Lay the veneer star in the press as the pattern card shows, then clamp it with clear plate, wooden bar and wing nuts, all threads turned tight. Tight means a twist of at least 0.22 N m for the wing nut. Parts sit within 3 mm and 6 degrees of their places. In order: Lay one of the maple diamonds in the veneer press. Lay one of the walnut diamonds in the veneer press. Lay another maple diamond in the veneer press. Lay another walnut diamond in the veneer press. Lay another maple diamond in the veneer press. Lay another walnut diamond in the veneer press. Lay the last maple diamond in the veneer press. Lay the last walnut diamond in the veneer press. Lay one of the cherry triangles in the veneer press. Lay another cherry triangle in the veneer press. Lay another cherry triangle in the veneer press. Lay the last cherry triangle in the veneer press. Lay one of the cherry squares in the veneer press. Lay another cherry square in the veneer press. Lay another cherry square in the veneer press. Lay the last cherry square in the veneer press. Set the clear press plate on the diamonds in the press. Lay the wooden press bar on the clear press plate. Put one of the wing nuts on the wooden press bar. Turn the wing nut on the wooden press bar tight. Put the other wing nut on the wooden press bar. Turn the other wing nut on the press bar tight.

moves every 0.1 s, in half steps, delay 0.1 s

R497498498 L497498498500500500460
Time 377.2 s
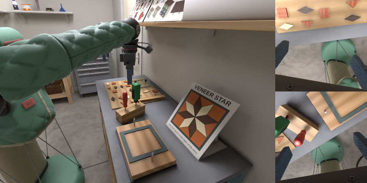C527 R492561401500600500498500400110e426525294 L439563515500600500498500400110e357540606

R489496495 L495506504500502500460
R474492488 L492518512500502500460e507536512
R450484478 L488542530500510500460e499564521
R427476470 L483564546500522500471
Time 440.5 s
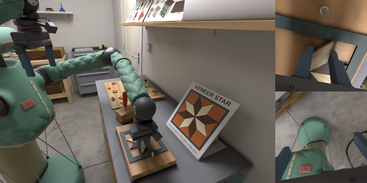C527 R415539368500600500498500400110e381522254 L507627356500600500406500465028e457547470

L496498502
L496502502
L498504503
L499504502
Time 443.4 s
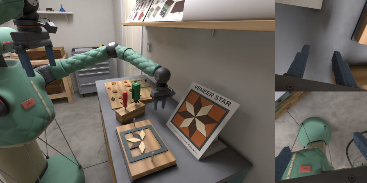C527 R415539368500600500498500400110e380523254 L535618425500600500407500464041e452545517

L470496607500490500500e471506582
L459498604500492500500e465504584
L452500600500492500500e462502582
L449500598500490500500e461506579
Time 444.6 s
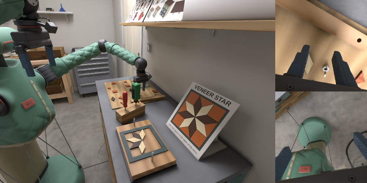C527 R414539368500600500498500400110e380523254 L506620487501600500416501446041e419546574

L443504592500490500500e433522564
L442506594500490500500e428526563
L443512592500492500500e433532557
L448522585502492501500e436534552
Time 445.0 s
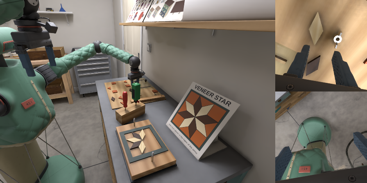C527 R414539368500600500498500400110e380523254 L493622509501600500420500440041e398552593

L458530566502492501500
L476530537
L489522514
L495510504
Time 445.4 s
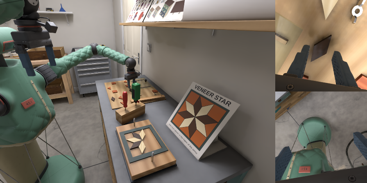C527 R414539368500600500497500400110e380523254 L488628519500600500422500437041e391557598

hold
L497496498
hold
hold
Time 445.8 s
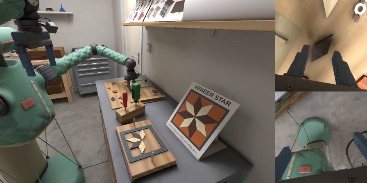C527 R415539368500600500498500400110e380523254 L487629519500600500422500437041e390557599

hold
L499496494
hold
hold
hold
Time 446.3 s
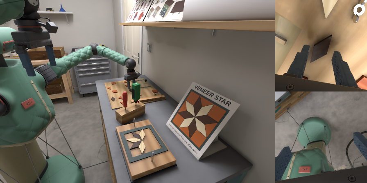C527 R415539368500600500498500400110e380523254 L487629519500600500422500437041e390557599

L498504499
L498512499
L498520499
L499522497
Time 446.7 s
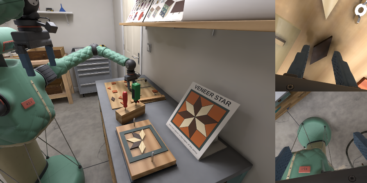C527 R415539368500600500498500400110e380523254 L487632519500600500422500437041e391558599

L499520497
L498514499
hold
hold
